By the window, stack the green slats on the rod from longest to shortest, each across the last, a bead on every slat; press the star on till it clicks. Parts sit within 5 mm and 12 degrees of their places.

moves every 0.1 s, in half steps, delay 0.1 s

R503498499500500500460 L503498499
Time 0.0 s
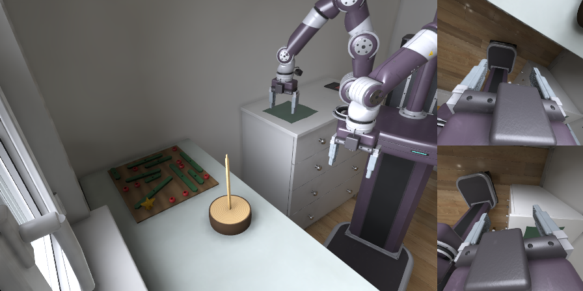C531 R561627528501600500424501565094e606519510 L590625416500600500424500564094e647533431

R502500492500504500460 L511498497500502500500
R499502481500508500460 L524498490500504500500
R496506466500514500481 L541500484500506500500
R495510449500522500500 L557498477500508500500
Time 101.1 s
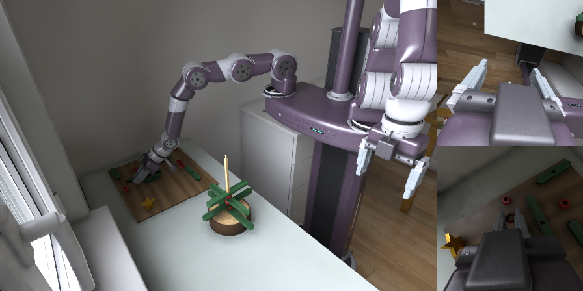C531 R406673476431570482475500597022e476570495 L589604375500600500441500580094e604499423

R574436462500488500500
R582436457499486497500
R585436456499486497500
R585436456500486500500
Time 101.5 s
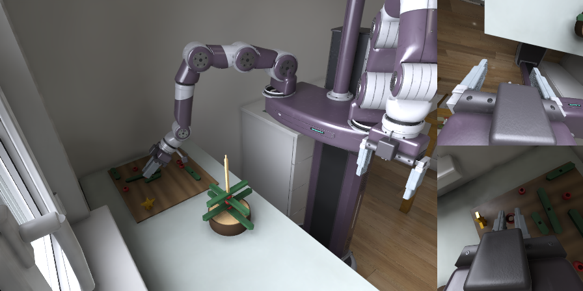C531 R425657467434571475465500594022e481552489 L589604375500600500441500580094e604499423

R584438458500484500500
R582436457500484500500
R582438457500482500500
R585438456498482499500
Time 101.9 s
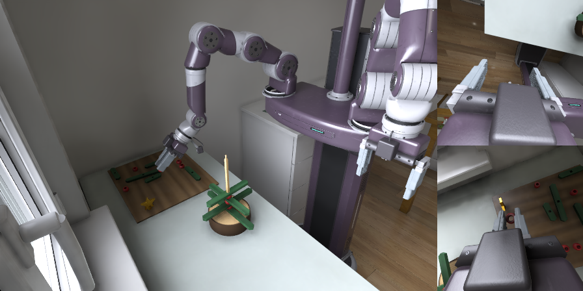C531 R440645459436570469455499589022e490537483 L589604375500600500441500580094e604499423

R585436456498482499500
R585436456501480498500
R584438458501478498500
R586438457498478499500
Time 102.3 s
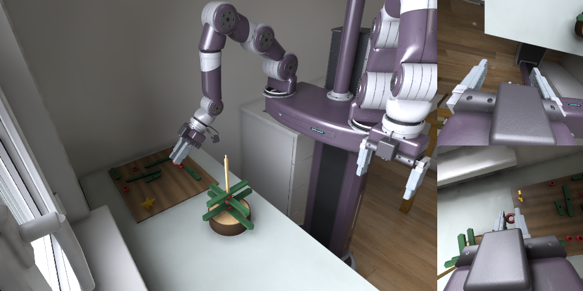C531 R458632449442571460443500582022e503523480 L589604375500600500441500580094e604499423

R587436455498476499500
R587438455500476500500
R589442456500474500500e580452518 Le500498500
R592446455499472497500e580460525 Le500496500
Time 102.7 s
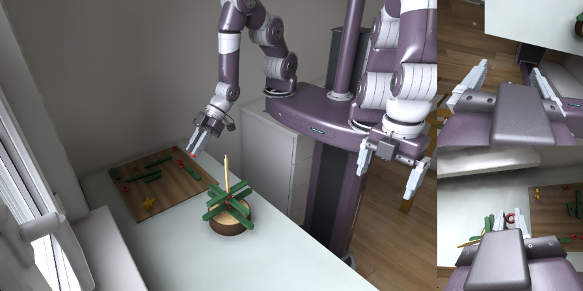C531 R479618438450570449428499570022e519511481 L589604375500600500441500580094e604499423

R592450455499472497500
R585462459500474500500
R574476463500476500500
R552490472499482497500
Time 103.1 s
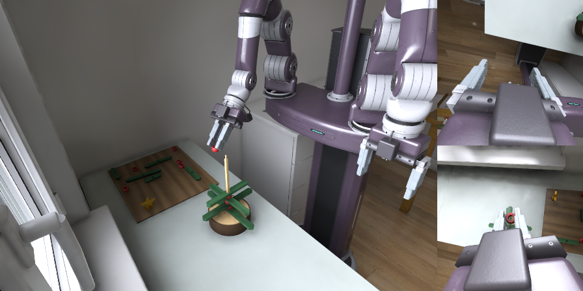C531 R496611430460571442418499557022e532505484 L589604375500600500441500580094e604499422

R534498485499488497500
R517500494
hold
hold
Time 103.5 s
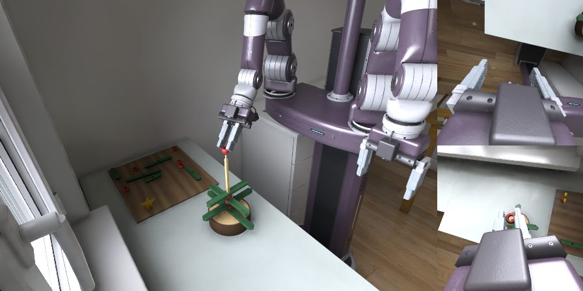C531 R499611428462571440416500554022e534505484 L589604375500600500441500580094e604499422

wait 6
R501500503
hold
hold
hold
R502504505
R501510507
R502514505
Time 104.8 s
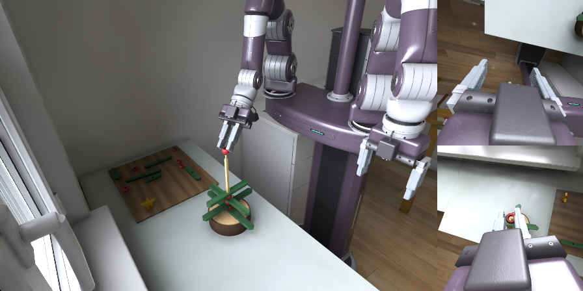C531 R499612429462571440416500553022e533506483 L589604375500600500441500580094e604499422

R501516503
R501520503e493516489
R501522503e493520489 Le498498499
R501524503e493522484
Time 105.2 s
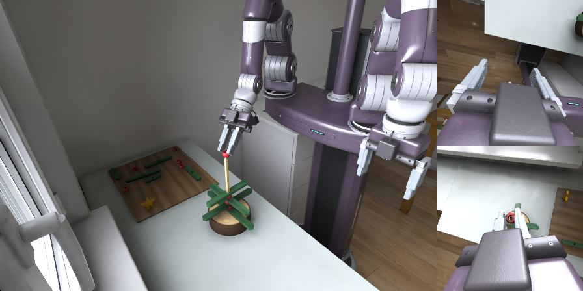C531 R499616429462571440416500553022e531509480 L589604375500600500441500580094e604499423

R502526501e488522480 Le499496497
R502540504
R502550505
R502568505
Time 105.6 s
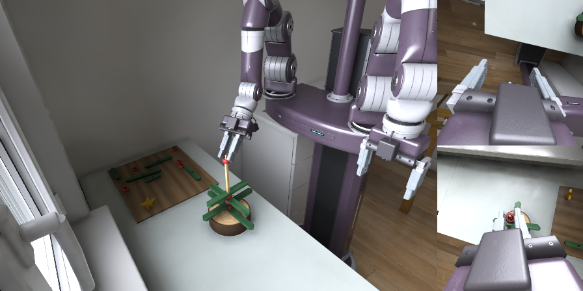C531 R499623429462570440416500554022e527516474 L589604375500600500441500580094e604499422

R502582504
R501588503
R501586503
R502568504
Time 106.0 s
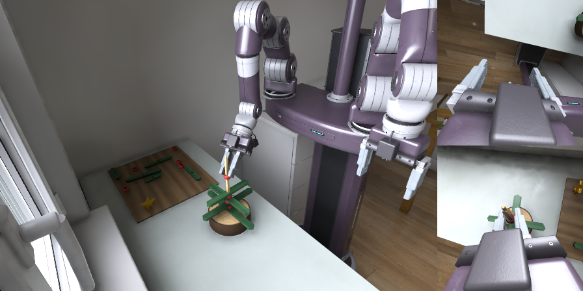C531 R499643429462571440416500554022e520533462 L589604375500600500441500580094e604499422

R502546504
R502526504
R502512505500500500514
R501506503
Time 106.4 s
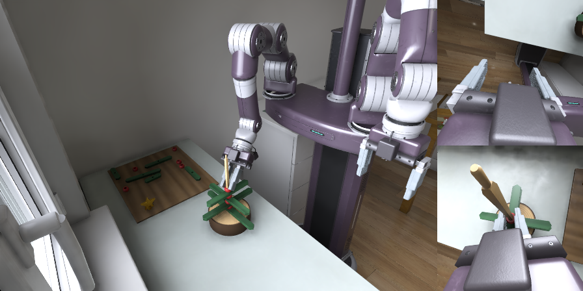C531 R499650429462571440416500554022e518540459 L589604375500600500441500580094e604498422

hold
R501498503
hold
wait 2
R507490511
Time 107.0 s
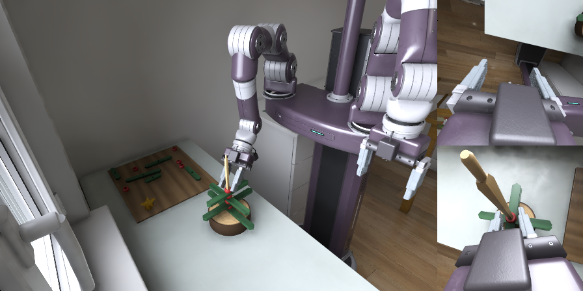C531 R499651429462571440416500554036e518541459 L589604375500600500441500580094e604499422

R511482525
R510478543502502501500
R499480559505508498494
R474492575512516495500
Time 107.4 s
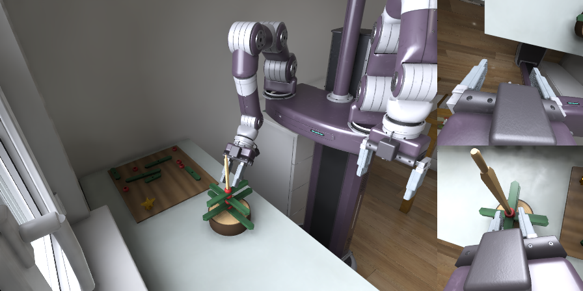C531 R501647435462572442416500554036e518536463 L589604375500600500441500580094e604499422

R449506586517522494500
R435516587520524493500
R430520587521526491500
R429522584519528490500
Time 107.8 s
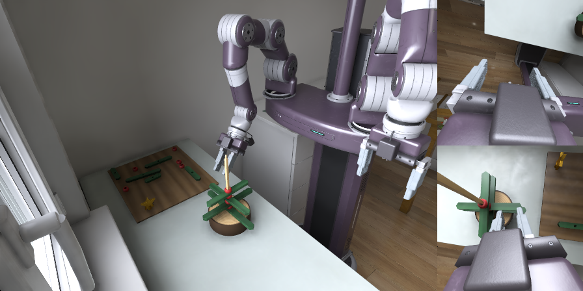C531 R490649453458580457425496567030e507534473 L589604375500600500441500580094e604499422

R429522581518526489500
R427524576517524487500
R423526571518524485500
R420528568516522484500
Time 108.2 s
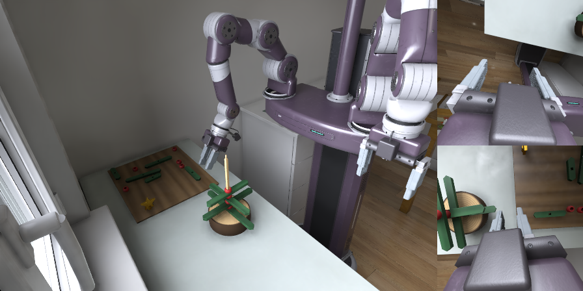C531 R474654469460588475438494578030e497534485 L589604375500600500441500580094e604499422

R419528562514518483500
R417528557513516482500
R418528552512512484500
R422528545511510485500
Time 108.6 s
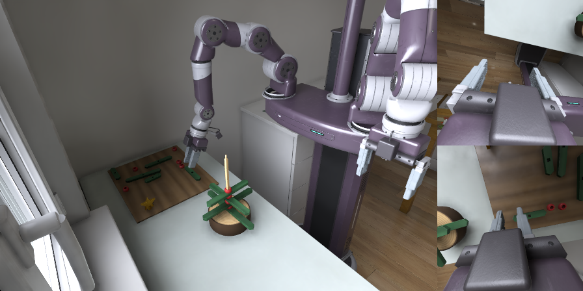C531 R457661482470595488447494585030e488539494 L589604375500600500441500580094e604499422

R426526541509508484500e457538524 Le500498500
R425526540507506483500e457544524
R420530544505504482500e457558531 Le500502500
R417532545505504482500
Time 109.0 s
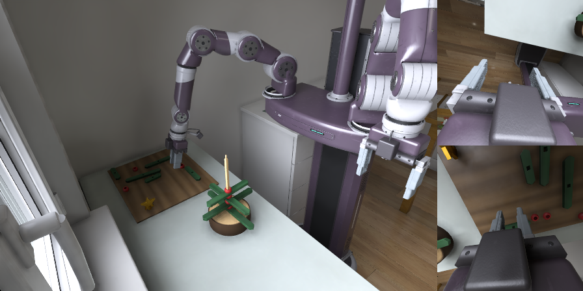C531 R438668491484599496451496587030e479549500 L589604375500600500441500580094e604498422

R417534545505504482500
R424530544504502484500
R439528539503502486500
R455520530503502490500
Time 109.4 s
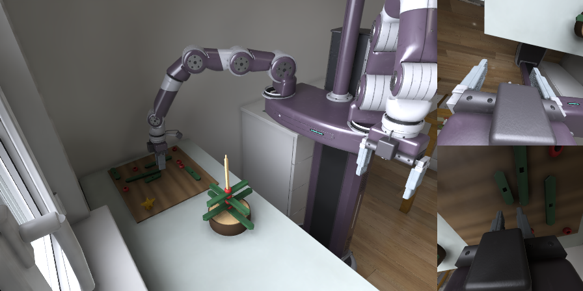C531 R423674499496600499452499588030e474569506 L589604375500600500441500580094e604499423

R471514523503500495500
R486508513501500498500
hold
hold
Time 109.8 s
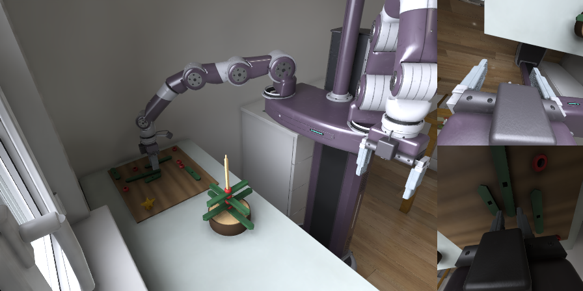C531 R418677503501600500452501588030e473578508 L589604375500600500441500580094e604499423

R502498501
hold
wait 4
R503496499
R504496498
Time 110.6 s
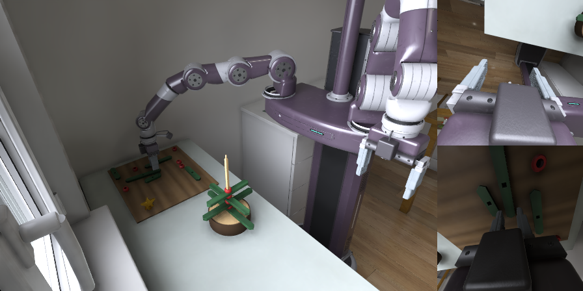C531 R418677503500600500452500588030e473578508 L589604375500600500441500580094e604499423

hold
hold
R502498501
R503506499
R503516499
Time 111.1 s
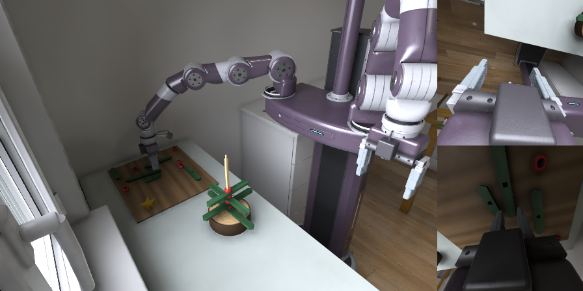C531 R418677503500600500452500588030e473578508 L589604375500600500441500580094e604499423

R503524499
R503526499
R503520499
R503512499
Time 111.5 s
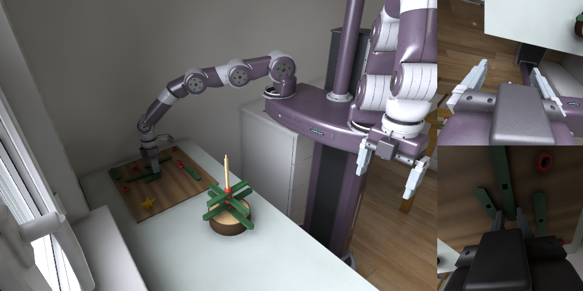C531 R418682503500600500452500588030e474584508 L589604375500600500441500580094e604499423

R502514501500500500483
hold
hold
hold
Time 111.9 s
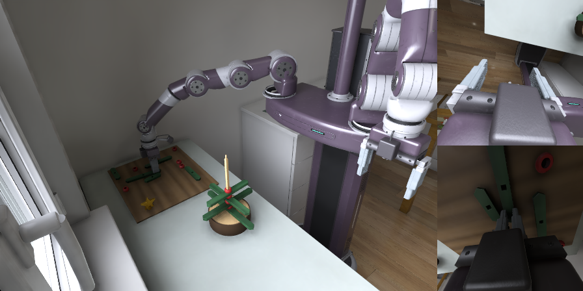C531 R418682503500600500452501588013e474585508 L589604375500600500441500580094e604499422

hold
hold
R504506500
R504498500
R504484500
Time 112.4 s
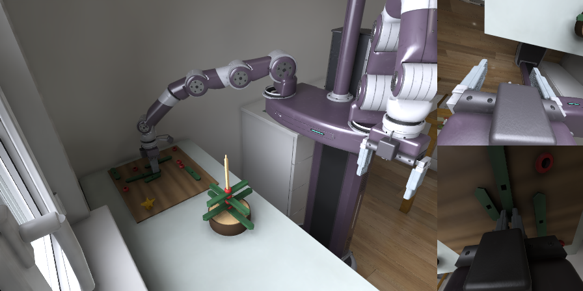C531 R418682503501600500452500588012e474584508 L589604375500600500441500580094e604499422

R504472500500500500517
R503470499
R503478499
hold
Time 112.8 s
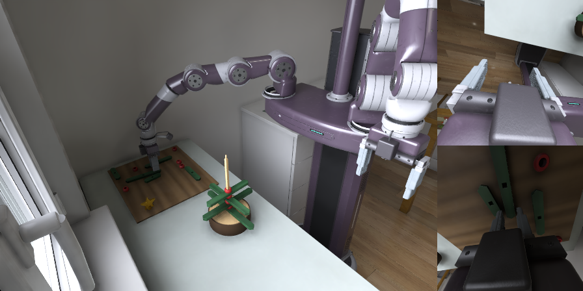C531 R418678503500600500452500588029e473578508 L589604375500600500441500580094e604499423

hold
hold
hold
hold
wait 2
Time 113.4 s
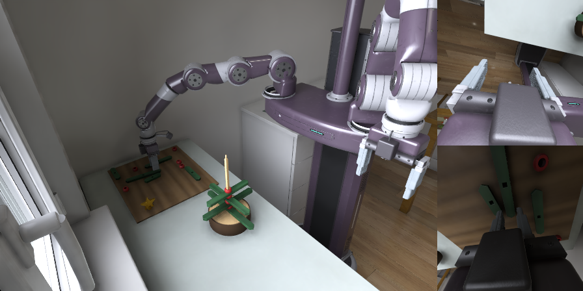C531 R418677503501600500452501588029e473578508 L589604375500600500441500580094e604499423

R502506501
R503516499
R503524499
R503526499501502503500
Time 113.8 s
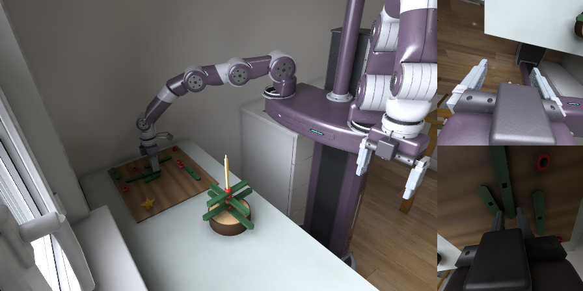C531 R418681503501600500452501588029e473582508 L589604375500600500441500580094e604499423

R502520501
R502512501
R503514499500500500483
hold
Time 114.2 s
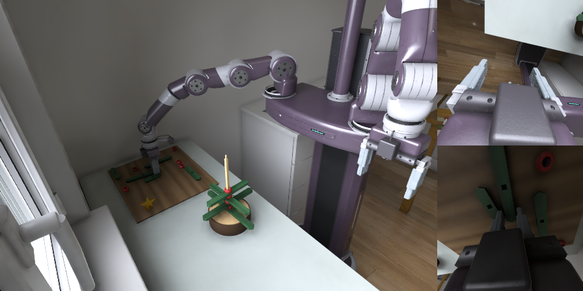C531 R418682502500600499453500588022e474584508 L589604375500600500441500580094e604499422

hold
hold
R503514502
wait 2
R503510502
R503508502500500500540
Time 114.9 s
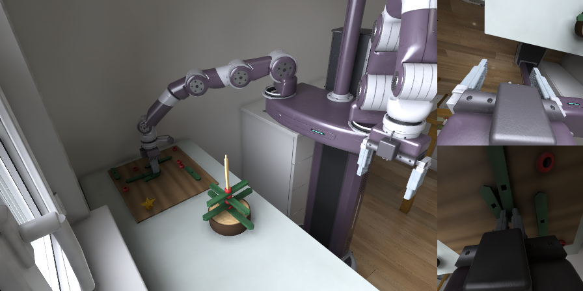C531 R418682502500600500453500588013e474584508 L589604375500600500441500580094e604499422

R503506502500500500540
R503506502500500500540
hold
R504504500
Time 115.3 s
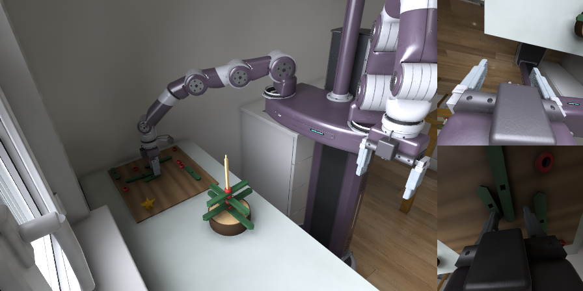C531 R418682503500600500453500588056e474584508 L589604375500600500441500580094e604499422

R504494500
R504482500500500500478
R502472501
R502470501
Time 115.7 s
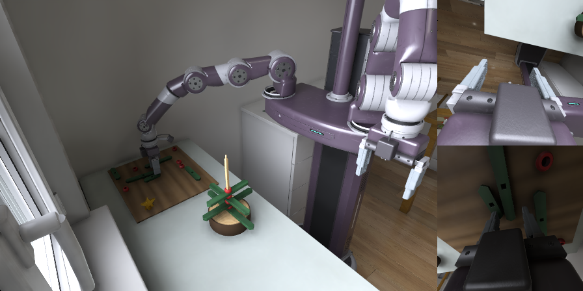C531 R418679503500600500453500588035e473579508 L589604375500600500441500580094e604499423

R502480501
hold
hold
hold
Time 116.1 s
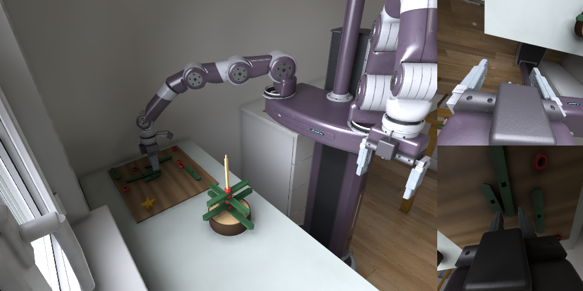C531 R418677503500600500453500588034e473577508 L589604375500600500441500580094e604499423

hold
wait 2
R513498505500500500496
R524500511
R529502514
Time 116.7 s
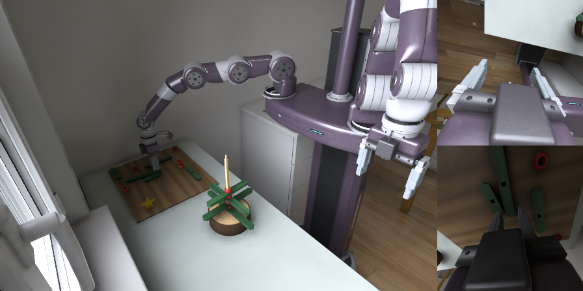C531 R420677503500600500453500588030e473575508 L589604375500600500441500580094e604499423

R530508512
R525514509
R515516506
R507520504
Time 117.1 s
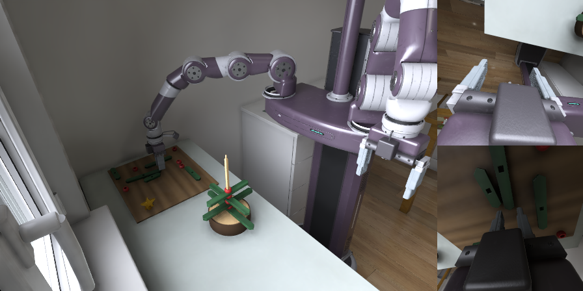C531 R425680506500600500453500588030e473573509 L589604375500600500441500580094e604499423

R503520502
R503514499
R501508498
R498504496
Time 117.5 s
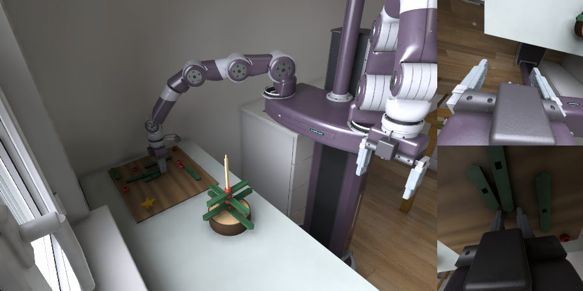C531 R425684506500600500453501588030e473576509 L589604375500600500441500580094e604499423

R491500495
R486498492
R483498490
R481496489
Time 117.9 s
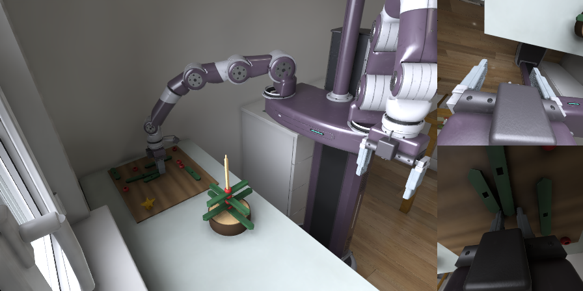C531 R423685504501600500453501588030e473580508 L589604375500600500441500580094e604499423

R483498490
R486498492
R490498494
hold
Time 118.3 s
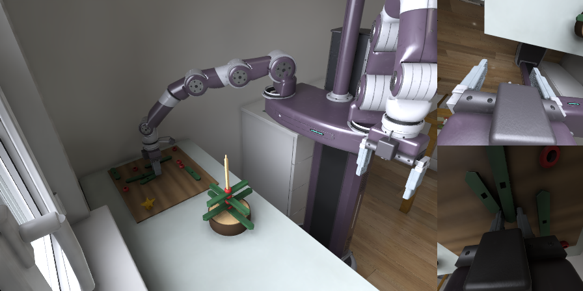C531 R419684502501600500453501588030e474585508 L589604375500600500441500580094e604499423

R501498498
hold
R503498499500500500482
hold
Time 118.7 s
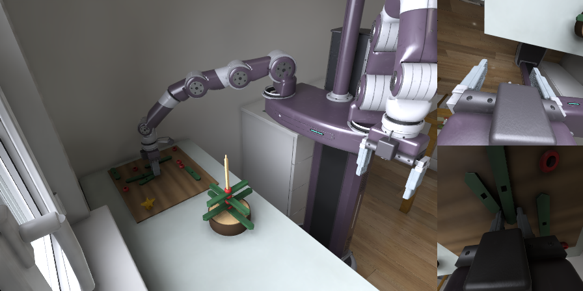C531 R419684502501600500453501588022e474586507 L589604375500600500441500580094e604499423

R502498501
hold
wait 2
R504482500
R508466498502496501500
